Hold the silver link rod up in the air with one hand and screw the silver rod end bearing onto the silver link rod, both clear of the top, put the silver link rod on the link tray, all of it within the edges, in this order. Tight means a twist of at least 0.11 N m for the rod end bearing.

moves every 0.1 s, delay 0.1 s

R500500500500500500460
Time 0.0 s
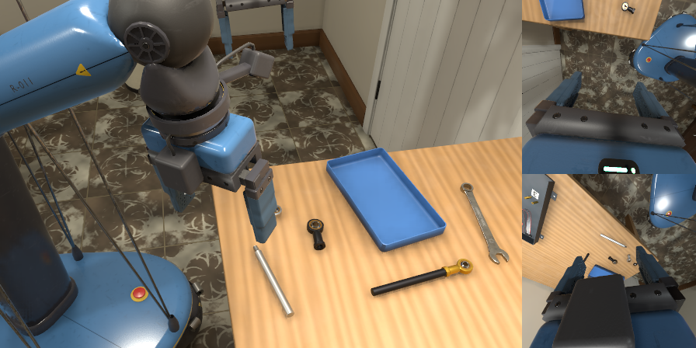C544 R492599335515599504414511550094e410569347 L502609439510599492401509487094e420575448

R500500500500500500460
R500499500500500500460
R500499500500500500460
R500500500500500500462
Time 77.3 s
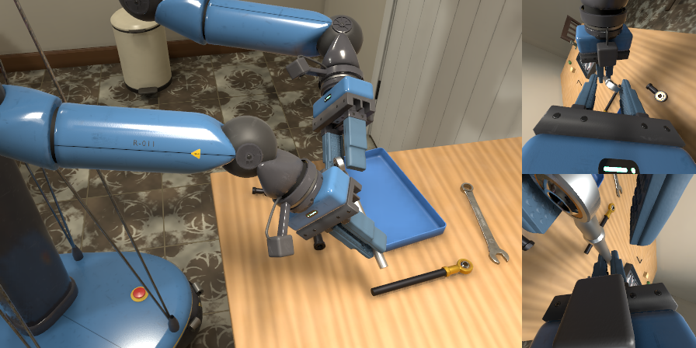C544 R542634351576563483561422483011e420577356 L532621373493542409441572538042e459582442

L500499500509486547500
L500499500511485546500
L499499500513485546500
L500499501515484545500
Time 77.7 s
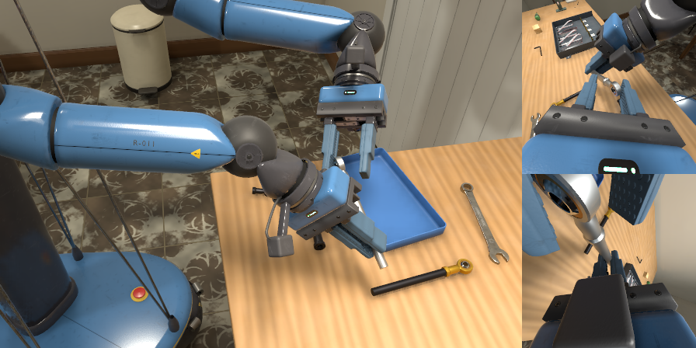C544 R542634351576563483561422483011e420577356 L532620373481547414404507526042e466579440

L501500501517482543500
L500500500518481542500
L500499500520480541500
L501500499522478540500
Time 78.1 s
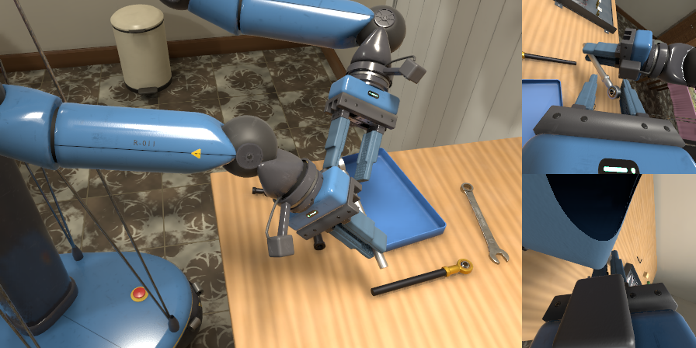C544 R542634351576563483561422483011e420577356 L532620373471555421418443491042e473575437

L502501498523476538500
L502503495522477534500
L506507487516484523500
L508510479509491512500
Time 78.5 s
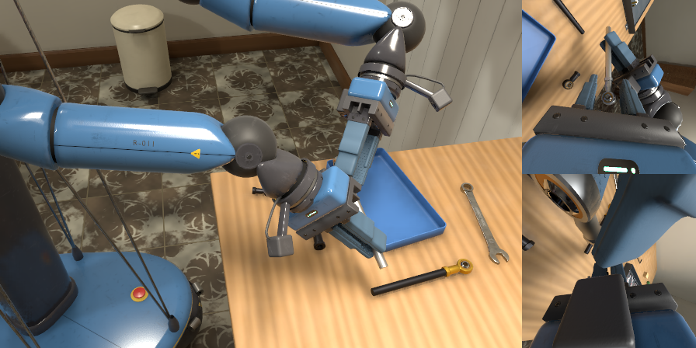C544 R542634351576563483561422483011e420577356 L534622370465562430462422450042e479571433

L508509480
L506507485501499501460
L503504493500499500460
L500500499500500499460
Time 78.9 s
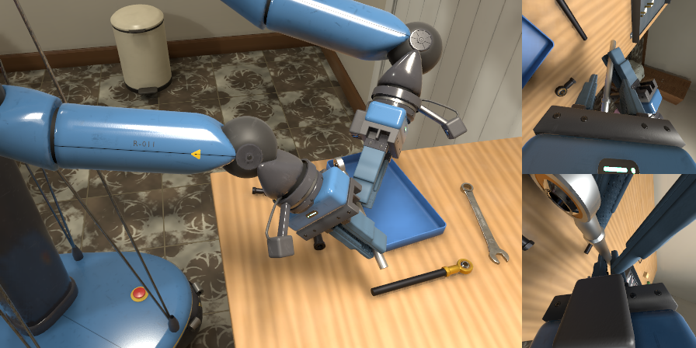C544 R542634351576563483561422483011e420577356 L537626363465563430468422446042e485565429

L499499501
hold
L500500500500500500473
hold
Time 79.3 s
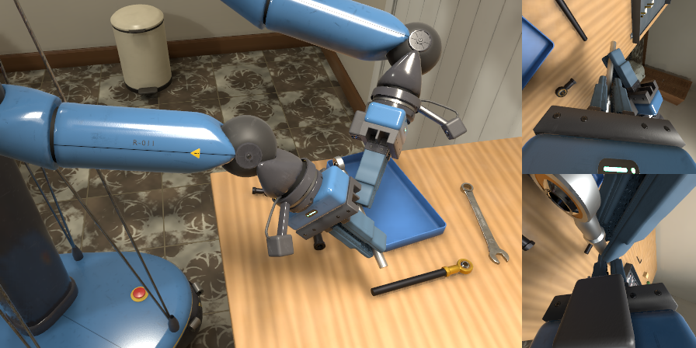C544 R542634351576563483561422483011e420577356 L536626363465563431467423446011e484565429

hold
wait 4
R500500500500500500531
hold
hold
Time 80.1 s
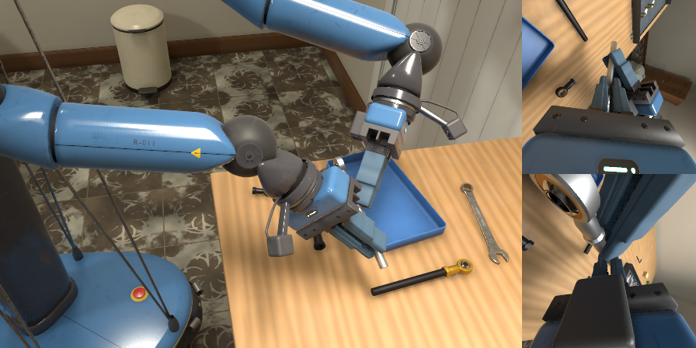C544 R542634351576563483561422483011e420577356 L537626363465563431467423446011e484565429

hold
L499499500
hold
hold
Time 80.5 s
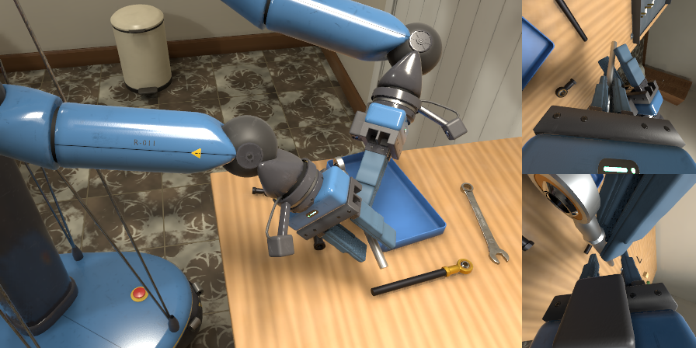C544 R542634351576563483561422483042e420577356 L536626363465563431467423446011e484565429

hold
R496497501
R491492502
R484486503
R477481505
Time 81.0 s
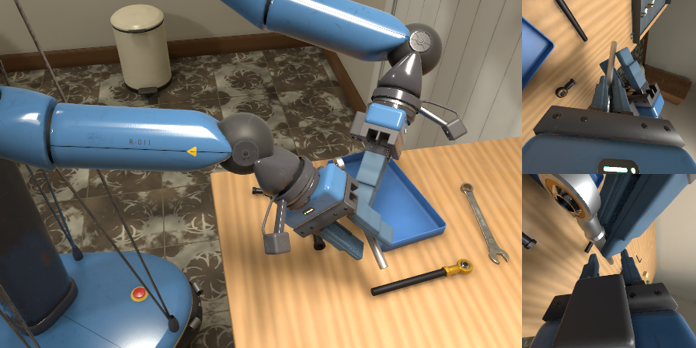C544 R540631352576563483561422483042e415579356 L537626363465563431467423446011e484565429

R477481505 L503501504498501495500
R484487503 L510505512495502486500
R491493502 L518512522493504475500
L524518533492506464500
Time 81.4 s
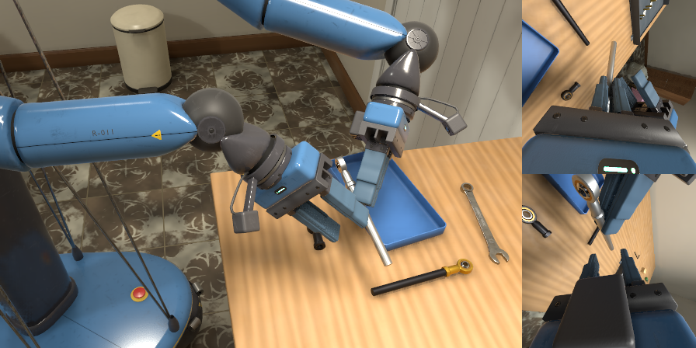C544 R531624353576563483561422483042e407583356 L540628367473564428454426451011e481569432

R500499501 L526522541495508458500
L524524545500508457500
L520528544503508460500
L515533541506507464500
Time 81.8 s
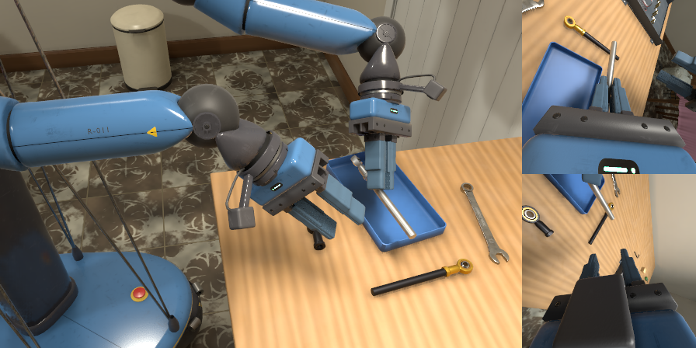C544 R531624354576563483561422483042e407583356 L551638385506567426414467462011e470577442

L510533532507505473500
L505527518505503486500
L502519507502501495500
L500512502
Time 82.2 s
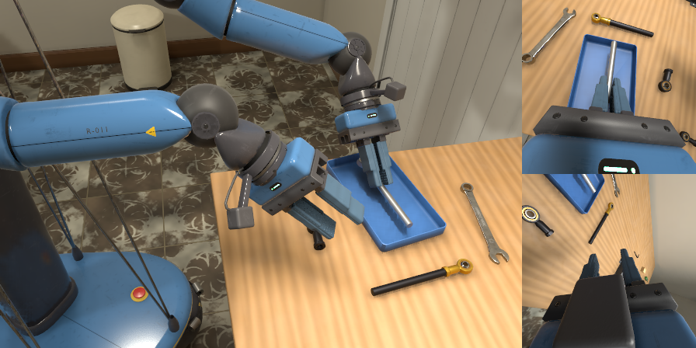C544 R531624354576563483561422483042e407583356 L555651396523568430405500468011e469578444

L500506500500500500521
hold
hold
hold
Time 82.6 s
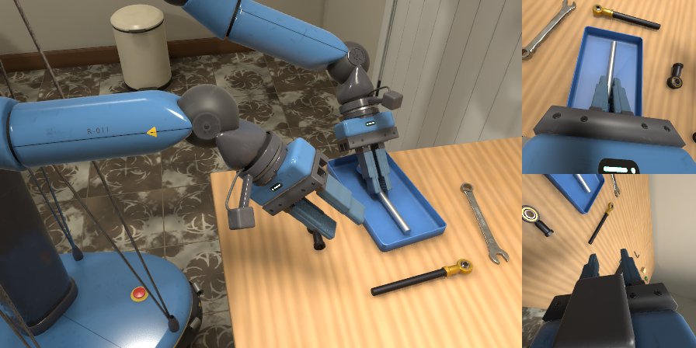C544 R531624354576563483561422483042e407583356 L555654396524568430405500468011e470577444

hold
hold
hold
L499500500
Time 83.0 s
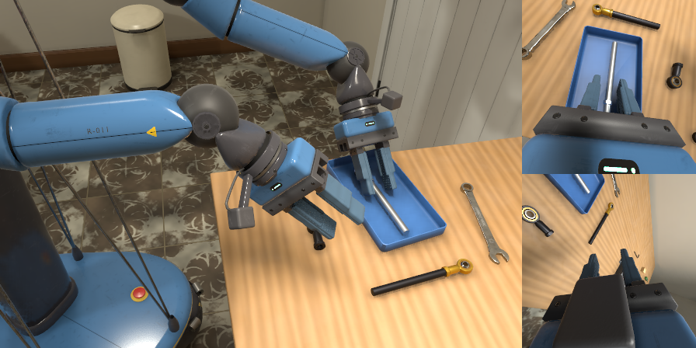C544 R531624354576563483561422483042e407583356 L555654396524568430405500468032e470577444

hold
hold
hold
L500490501
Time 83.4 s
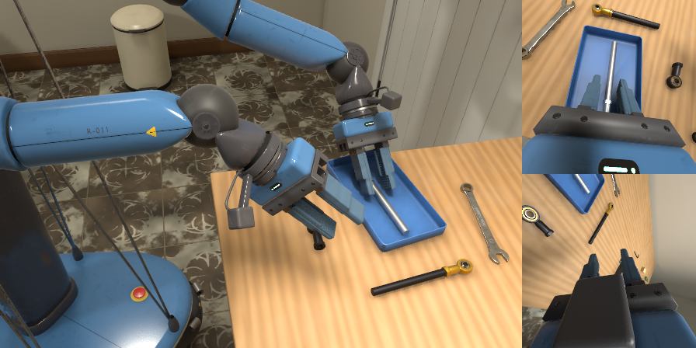C544 R531624354576563483561422483042e407583356 L554654396524568430405500468032e470577444

L500478503500500500508
L499467508
L497461512499500500528
L495469512
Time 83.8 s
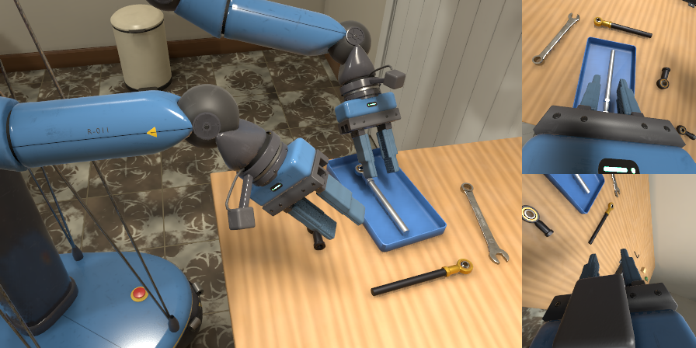C544 R531624354576563483561422483042e407583356 L554640400524568430405500467033e463581446

L494481510500500500500
L496491505
hold
hold
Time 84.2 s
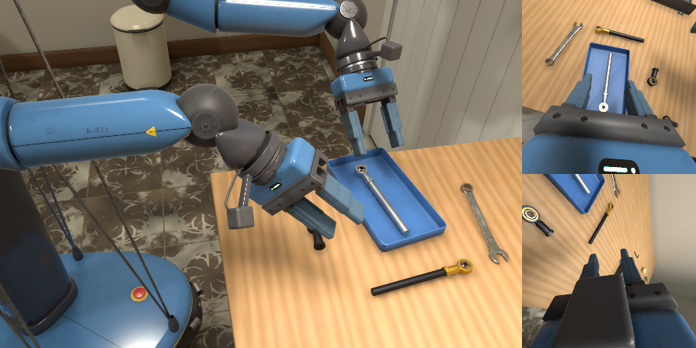C544 R531624354576563483561422483042e407583356 L552635402524568430405500467060e459582447

hold
hold
hold
hold
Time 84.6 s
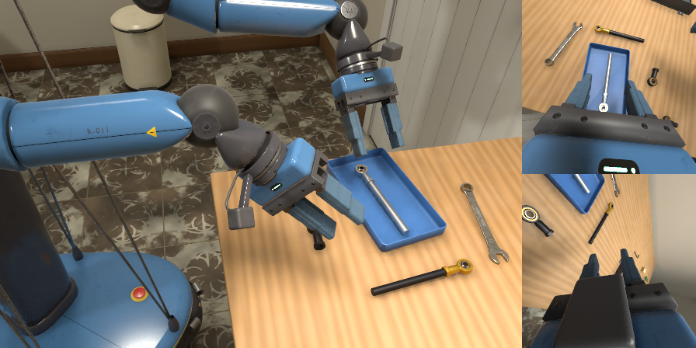C544 R531624354576563483561422483042e407583356 L552635402524568430405500467060e460582447

hold
hold
hold
hold
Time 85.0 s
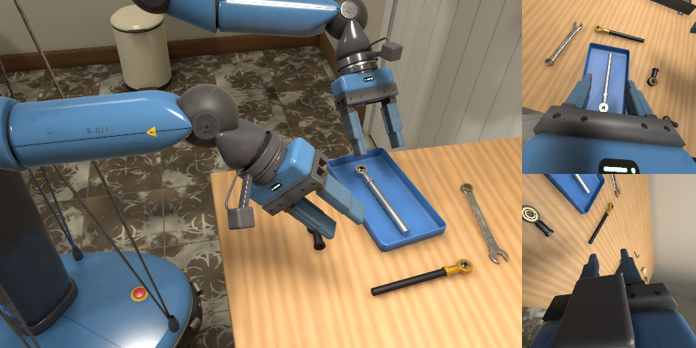C544 R531624354576563483561422483042e407583356 L552635402524568430405500467060e460582447

done
